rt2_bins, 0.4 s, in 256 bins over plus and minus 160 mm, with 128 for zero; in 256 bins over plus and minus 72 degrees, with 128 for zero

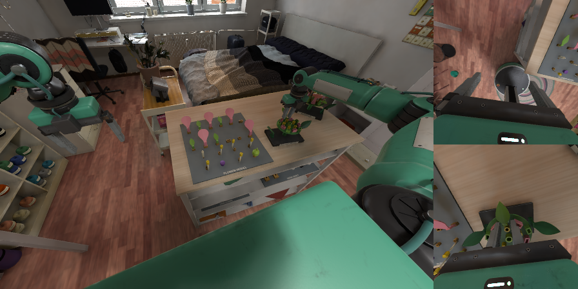R 576 -600 959, 0 0 -100, -18 -98 0, 22. L 502 192 1143, 0 0 -100, 0 -100 0, 110. Base. Camera 137 -20 1449, 60 -24 -76, -36 -93 1

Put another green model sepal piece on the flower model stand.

0 128 129 135 128 128 128 203 128 128 128 128 128 128 0 128 128 128
